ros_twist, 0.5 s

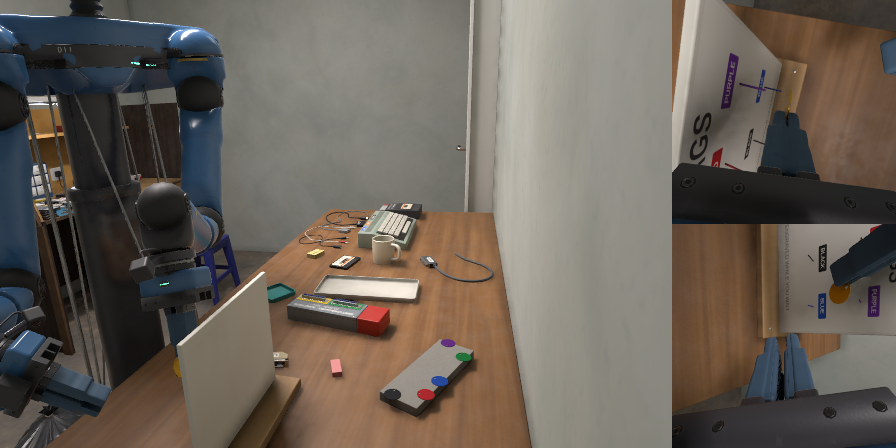R 580 -220 139, 41 71 -58, 38 44 81, 9. L 603 -96 166, 34 -11 -93, -79 -57 -22, 1. Camera 1209 -304 521, -74 62 -27, 65 76 -5

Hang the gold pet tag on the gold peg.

right_twist: {linear: {x: 0.000, y: 0.000, z: 0.000}, angular: {x: 0.00, y: 0.00, z: 0.00}}
right_gripper: {position: 0.009}
left_twist: {linear: {x: -0.109, y: 0.105, z: -0.051}, angular: {x: -0.52, y: -0.39, z: 0.05}}
left_gripper: {position: 0.000}
